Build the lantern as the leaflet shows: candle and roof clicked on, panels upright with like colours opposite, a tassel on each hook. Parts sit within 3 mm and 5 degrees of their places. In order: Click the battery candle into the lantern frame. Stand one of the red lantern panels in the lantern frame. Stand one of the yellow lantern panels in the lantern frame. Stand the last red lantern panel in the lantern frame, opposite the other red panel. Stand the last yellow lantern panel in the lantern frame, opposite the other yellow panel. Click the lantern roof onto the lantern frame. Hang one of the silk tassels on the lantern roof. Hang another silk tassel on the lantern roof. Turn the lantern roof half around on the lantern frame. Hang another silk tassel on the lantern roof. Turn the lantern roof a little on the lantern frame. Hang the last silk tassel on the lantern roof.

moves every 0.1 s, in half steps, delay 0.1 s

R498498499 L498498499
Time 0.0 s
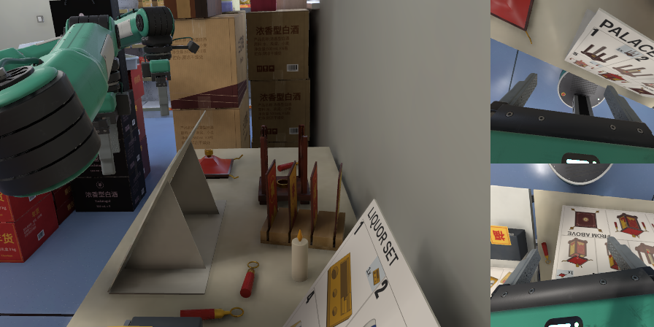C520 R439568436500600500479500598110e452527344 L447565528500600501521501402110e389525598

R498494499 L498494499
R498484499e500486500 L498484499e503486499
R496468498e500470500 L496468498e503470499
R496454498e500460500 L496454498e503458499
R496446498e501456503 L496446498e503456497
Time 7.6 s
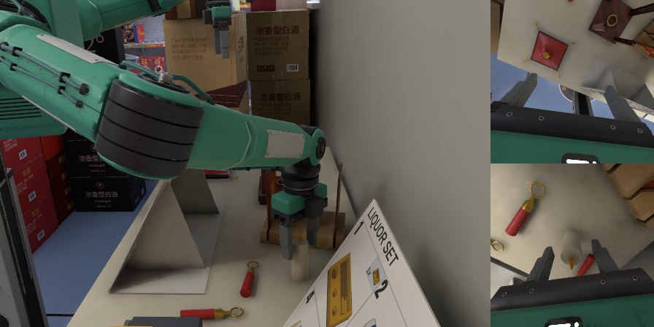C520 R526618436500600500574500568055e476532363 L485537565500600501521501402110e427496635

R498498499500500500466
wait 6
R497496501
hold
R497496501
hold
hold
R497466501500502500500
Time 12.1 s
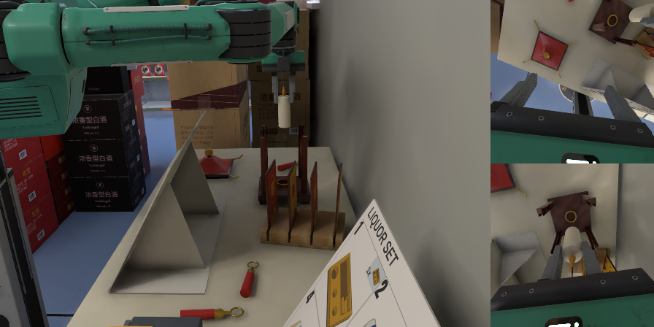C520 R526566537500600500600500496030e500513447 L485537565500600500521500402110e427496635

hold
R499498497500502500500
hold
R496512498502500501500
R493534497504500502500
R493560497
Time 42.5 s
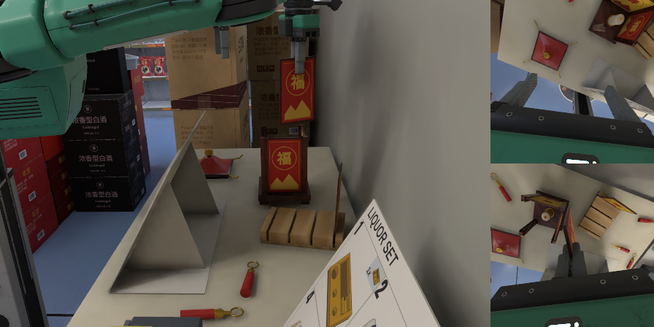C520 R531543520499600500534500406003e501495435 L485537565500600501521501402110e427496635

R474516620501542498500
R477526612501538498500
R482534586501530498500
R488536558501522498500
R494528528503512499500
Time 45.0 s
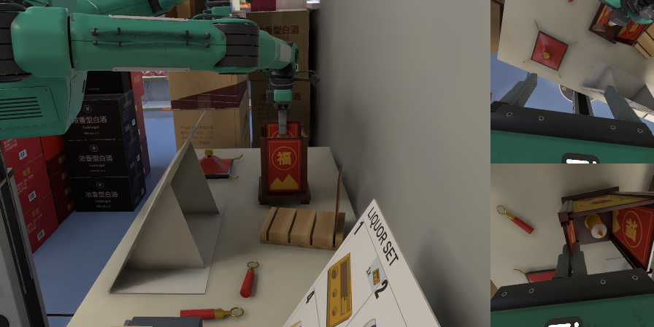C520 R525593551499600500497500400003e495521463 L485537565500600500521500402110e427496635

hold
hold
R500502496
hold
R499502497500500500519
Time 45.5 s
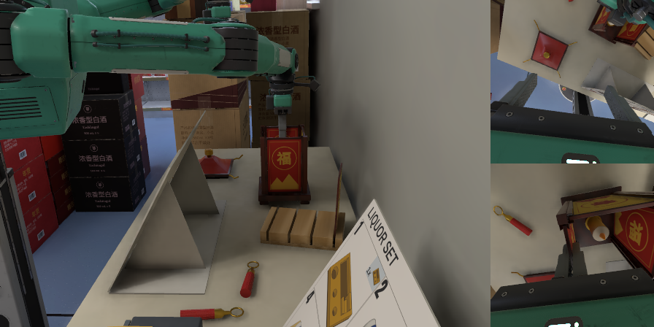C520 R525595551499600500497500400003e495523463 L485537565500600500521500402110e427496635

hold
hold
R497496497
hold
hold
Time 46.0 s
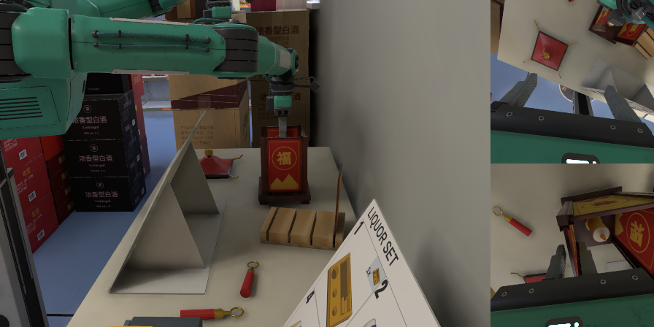C520 R525596551499600500497500400022e495523464 L485537565500600500521500402110e427496635

hold
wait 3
R498496495
hold
hold
hold
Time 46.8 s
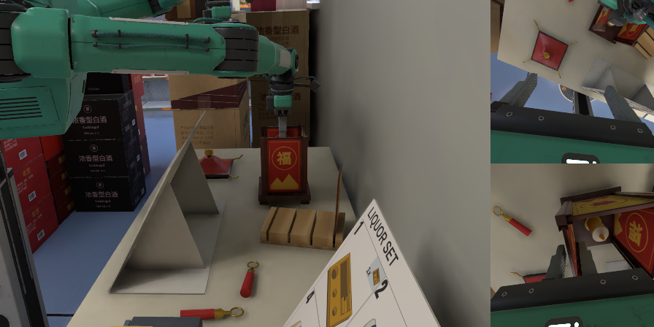C520 R525596551499600500497500400022e495523463 L485537565500600500521500402110e427496635

R498468499
R498436499
R501408492500490500500
R504404476500476500500
R518428434500462500500
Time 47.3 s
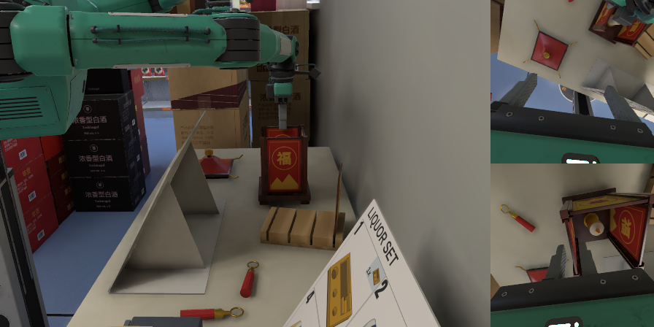C520 R525585551499600500499500400022e496517462 L485537565500600500521500402110e427496635

R533464394500452500503
R543486372499444502500
R542494368499440502506
R538496373500436500500
R537498374500436500500
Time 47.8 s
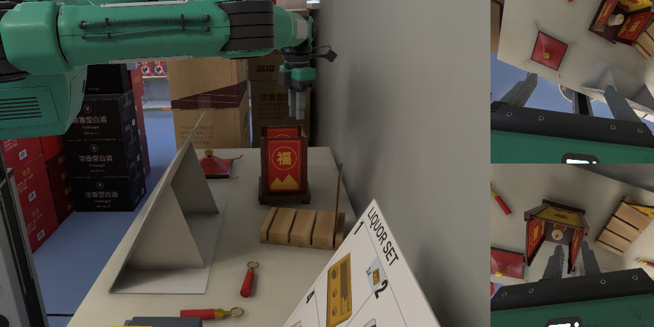C520 R534575525499600500543500410028e502511437 L485537565500600501521501402110e427496635

R539502375498436499500
R541510372498436499504
R539522375499438502500
R538532379499444502500
R530544402500454500500
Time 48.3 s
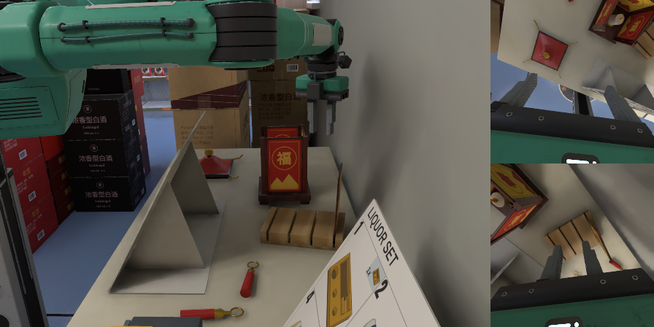C520 R546577492500600500586500449032e501512410 L485537565500600500521500402110e426496635

R520550428500464500500e490520463
R511540459500478500500
R503522484500490500500
R500510496
hold
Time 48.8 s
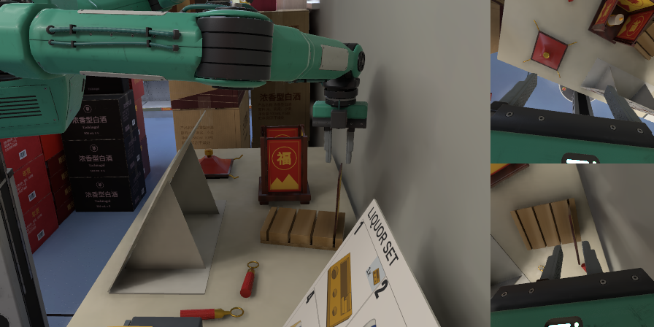C520 R551587476500600500597500475032e498516399 L485537565500600501521501402110e427496635

hold
hold
R496516498
R496538500
R496550500
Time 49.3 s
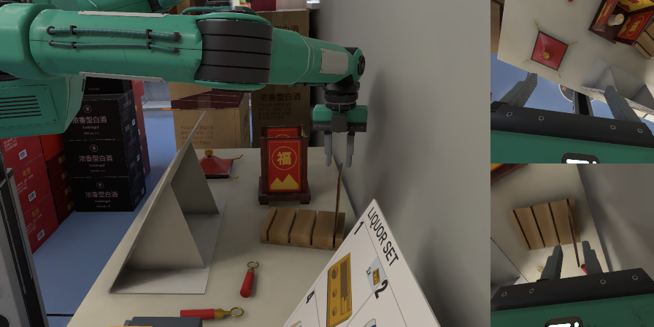C520 R551590476500600500597500475032e498517400 L485537565500600501521501402110e427496635

R498548499
R498538499
R498524499
R498510499
hold
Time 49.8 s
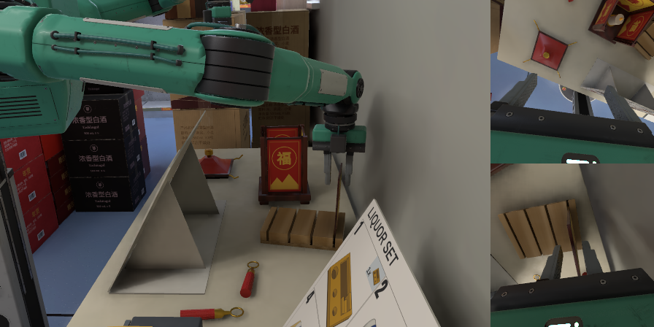C520 R551601476500600500597500475032e498523401 L485537565500600501521501402110e427496635

hold
R498498499500500500468
hold
hold
hold
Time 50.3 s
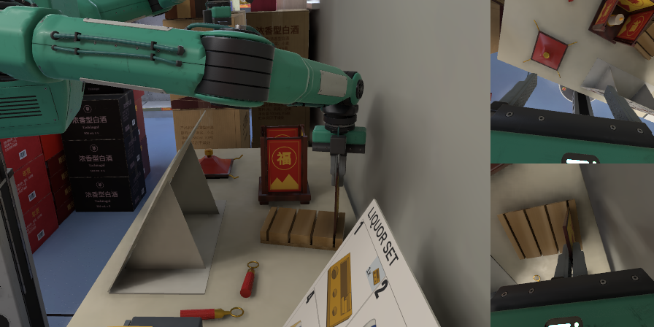C520 R551601476500600500597500475003e498523401 L485537565500600501521501402110e427496635

hold
hold
R496472498
R496442498
R497412501500498500500
R494396504500496500500
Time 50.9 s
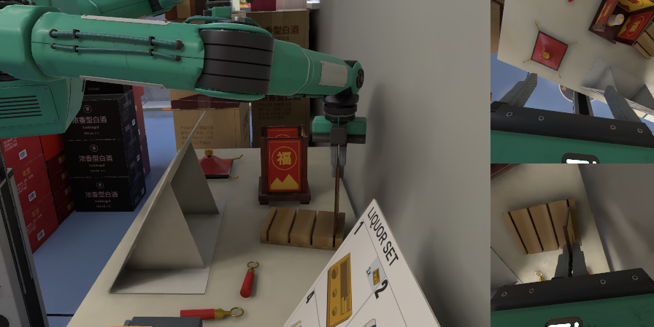C520 R551593476500600500597500475003e498520400 L485537565500600501521501402110e427496635

R494382504500494500500
R493374506500494500500
R490372513500494500500e501438512
R481376522500492500500
R467390545499492502500
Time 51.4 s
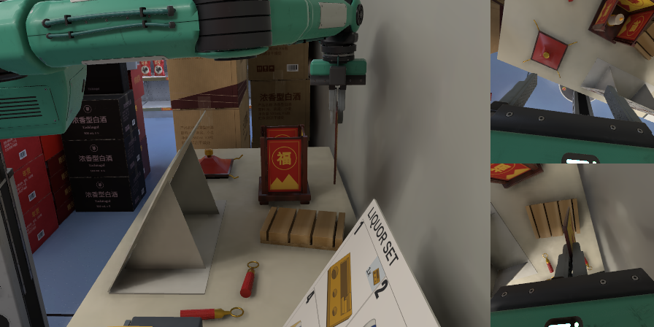C520 R549562478501600500598499480003e498506399 L485537565500600501521501402110e427496635

R452410569499492502500
R441436590500492500500
R434456600500492500500
R429478602500492500500
R428490604502492501500
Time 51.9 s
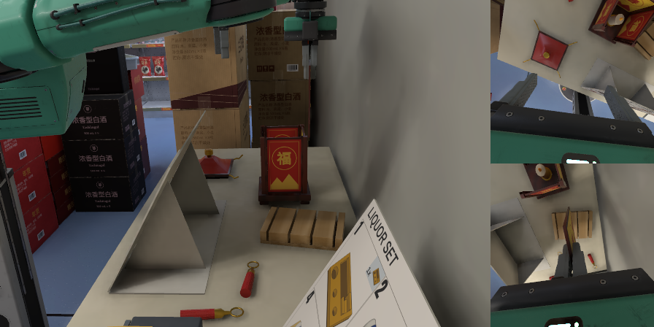C520 R536543499500600500599500487003e499495411 L485537565500600501521501402110e427496635

R428502606502492501500
R430508605500492500500e502496590
R431518603500494500500e499498593
R434526596500494500500
R448534573
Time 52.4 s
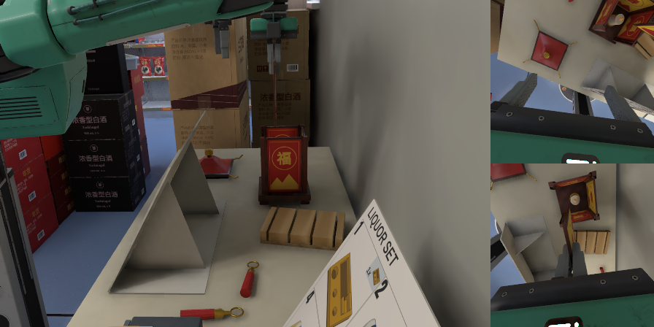C520 R517546528499600499600500494003e500493433 L485537565500600501521501402110e427496635

R466534548503496499500
R481526522
R490516507
R496506500
R496500498
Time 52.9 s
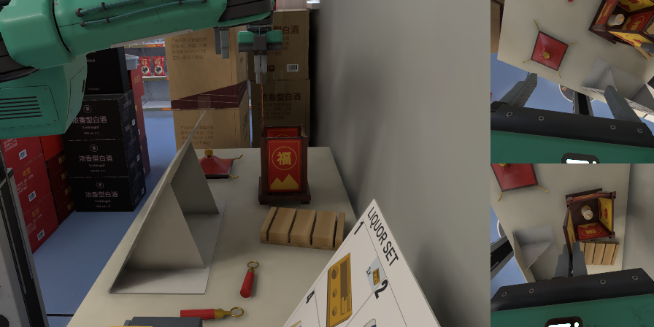C520 R511553537500600500600500497003e500497444 L485537565500600501521501402110e427496635

hold
hold
R501506498
R503514497499502502500
R502520496
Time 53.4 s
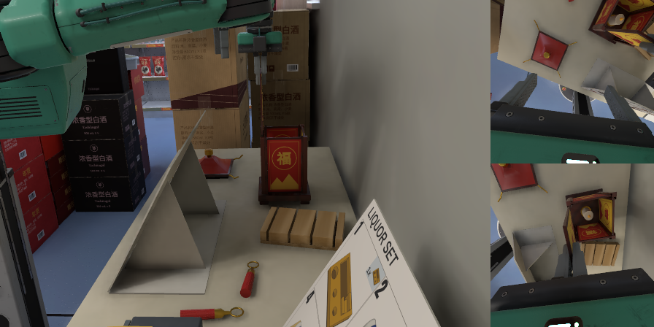C520 R511554538500600500600500497003e500498444 L485537565500600500521500402110e427496635

R499522497
R496530498
R497538497
R497556497
R499574497
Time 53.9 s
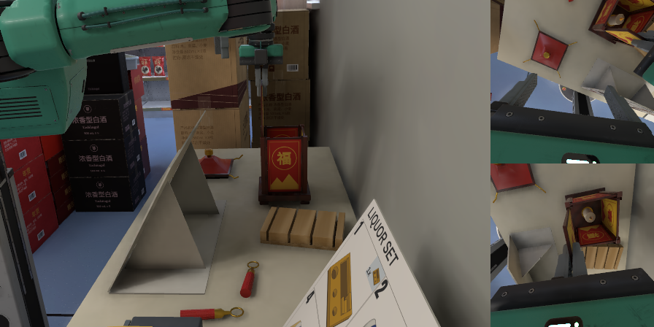C520 R511563538499600500600501496003e500502445 L485537565500600500521500402110e427496635

R499584497
R497582497
R497580497501500498500
R497580497
R497568497
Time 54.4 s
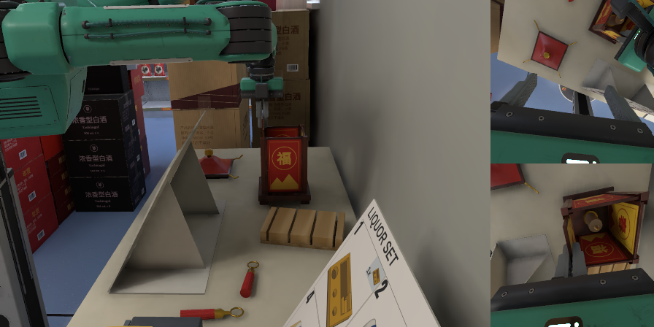C520 R511585538499600500600501496003e501513445 L485537565500600500521500402110e427496635

R499552497
R499532497
R497518497
R499508497
hold
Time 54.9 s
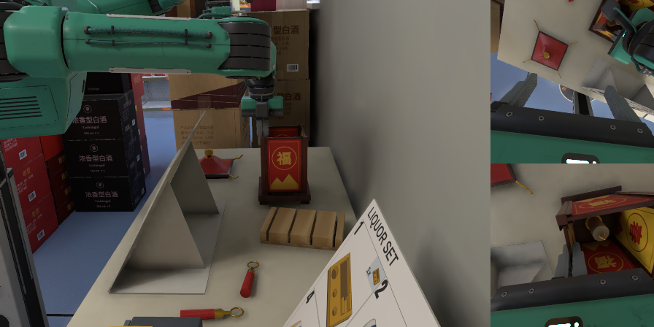C520 R511595538499600500600501496003e500520446 L485537565500600500521500402110e427496635

hold
hold
R499504497500500500519
hold
hold
R497496497
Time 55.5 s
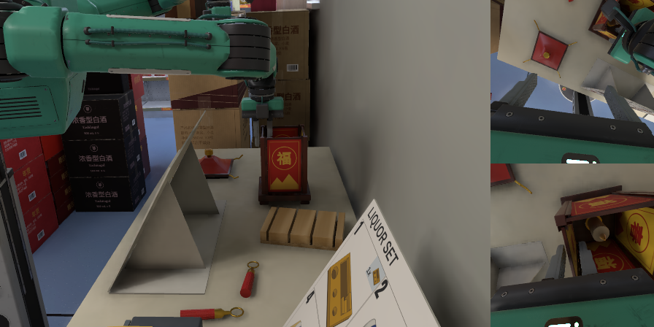C520 R511596538499600500600501496022e500521446 L485537565500600500521500402110e427496635

hold
hold
hold
hold
R498470499 L493524506
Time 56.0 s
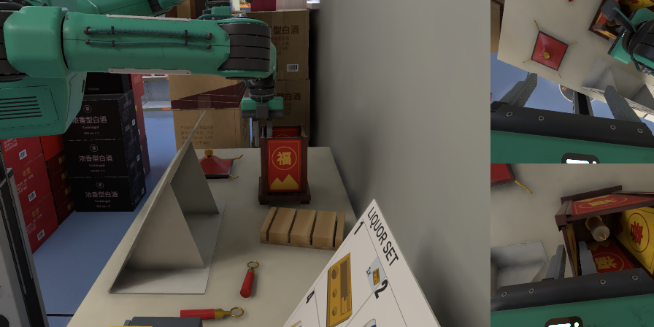C520 R511596538499600500600501496022e500521446 L485537565500600500521500402110e427496635

R497440497 L485554515
R497424481 L478580525
R498422460 L476596531500500500485
R500432426 L476604531
R501440398 L476606531500500500471e460542522
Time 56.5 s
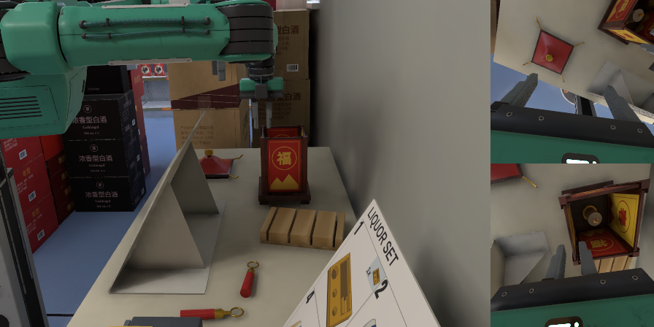C520 R511580532500600500600500496022e501513441 L481556572499600500521500402098e421504639

R501450383 L474606530e458536521
R497452381 L473606532501500498484
R497456383 L474606534
R498460385498500499500e481476394 L473606536500500500493
R499464393e476476400 L474606534
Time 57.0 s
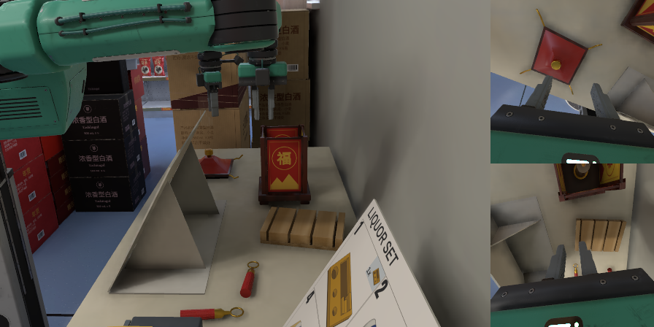C520 R511568503500600501600500496022e501505412 L474584581500600500521500402056e410515644

R500468404 L475604533
R499478432 L479590528501500498500
R499488462 L483570523
R498496484 L487544514
L492522508
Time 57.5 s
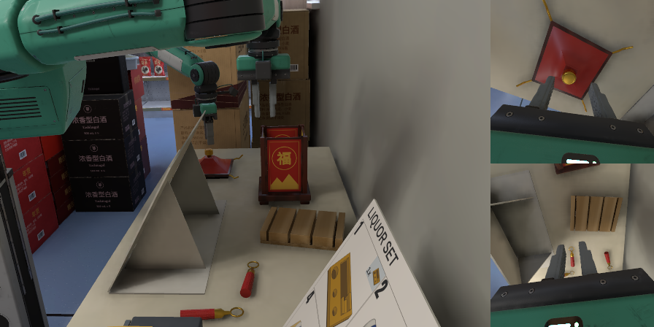C520 R511562485500600500600500496022e495501393 L469608588500600500521500402056e403523646

L497506503
L498500499
hold
hold
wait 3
L497496497
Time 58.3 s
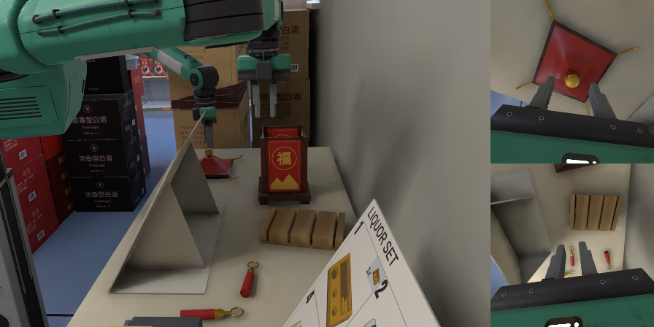C520 R512562485500600500600500496022e495501392 L469610589500600500521500402056e402524646

hold
hold
hold
L496512498
L495528498e511508496
L495538498e512506497
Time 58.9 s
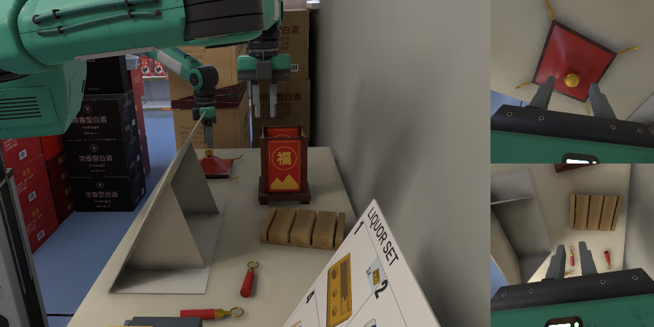C520 R511562485500600500600500496022e495501392 L468611589500600500521500402056e402525646

L496534498
L498524499
L498514499
L499506497
hold
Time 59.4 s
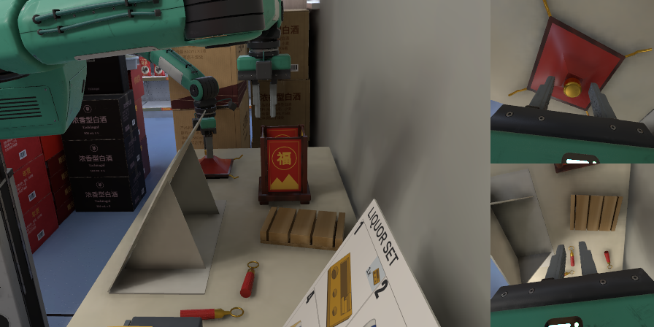C520 R512562485500600500600500496022e495501392 L468619589500600500521500402056e404527645

hold
L498498499500500500460
L496498498500500500460
L496498498500500500460
L498498499500500500469
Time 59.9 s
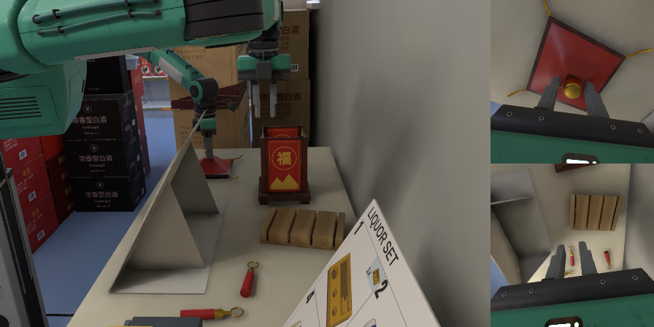C520 R512562485500600500600500496022e495501392 L468619589500600500521500402031e404527645

hold
hold
L499466497
L499432497
L502398496
L504376495
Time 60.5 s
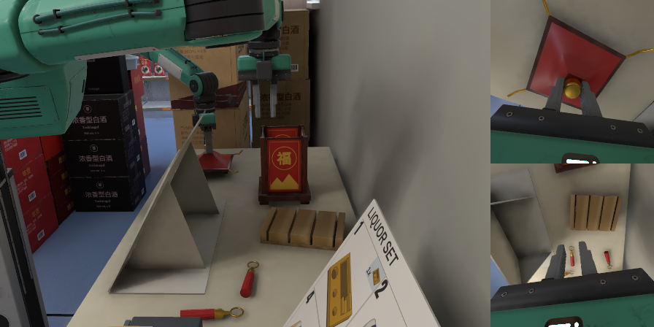C520 R512562485500600500600500496022e495501392 L468613589500600500521500402027e403525646

L505366493e490454507
L506366492500502500500
R499498497 L516370483500514500500
L527376473500528500500
L547392453500546500500
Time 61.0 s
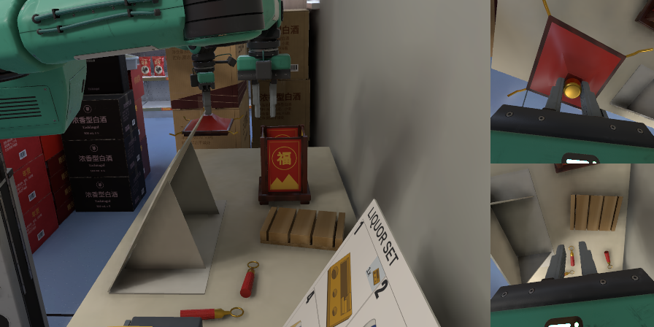C520 R511562485500600500600500496022e495501392 L470580587500600500517500401027e400514647

L566410433500560500500e598462466
L583438420500568500500
L590460415500572500500
L592478409499574497500
L592490409499576497500
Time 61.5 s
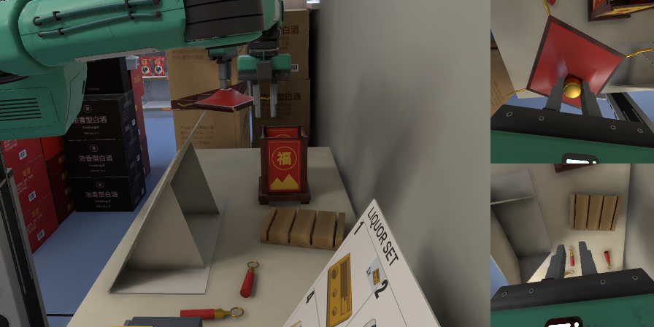C520 R512562484500600500600500496022e495501392 L488560571499600500464499407027e425506637

L591500411499576497500e606498418
L594508410501574498500
L592518414501568498500
L586528418499562497500
L564534438499548497500
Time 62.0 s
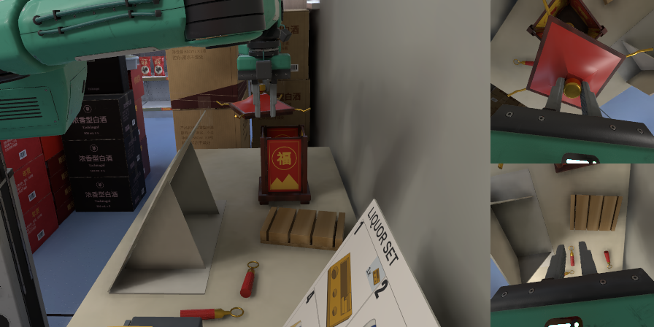C520 R512562484500600500600500496022e495501392 L514561547498600500413499451027e452507615

L542534459499532497500
L522526479499518497500
L508514492501508498500
L500506500
hold
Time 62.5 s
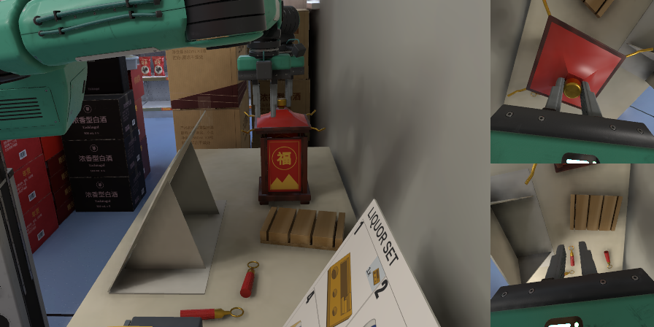C520 R512562484500600500600500496022e495501392 L525568537499600500403499477027e461511604

hold
hold
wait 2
L497496503
hold
hold
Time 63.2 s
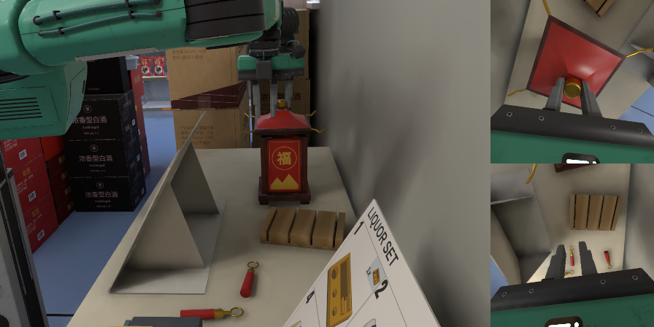C520 R512562484500600500600500496022e495501392 L525569537499600501403499476027e461512604

hold
L502504501500502500500e506500492
L505510502e506502492
L504514502
L500516500500500500500
L498520499
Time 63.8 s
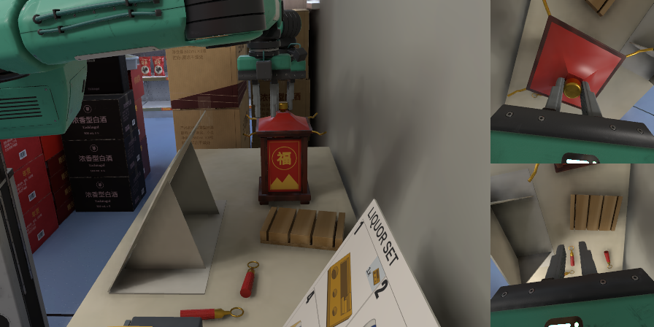C520 R512562484500600500600500496022e495501392 L526571538499600501403499477027e461512603

L496522500
L496524500
L497532501
L497532501
L497528501
